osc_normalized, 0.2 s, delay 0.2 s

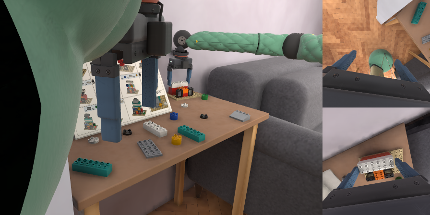R 927 -355 808, 4 -1 -100, -30 -96 0, 103. L 407 434 995, 0 0 -100, 41 -91 0, 110. Base. Camera 177 645 1113, 62 -71 -34, -75 -66 3

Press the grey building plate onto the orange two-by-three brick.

[0.000, -0.001, 0.062, 0.000, 0.000, 0.000, -1.00, 0.000, 0.000, 0.000, 0.000, 0.000, 0.000, -1.00, 0.000, 0.000, 0.000]
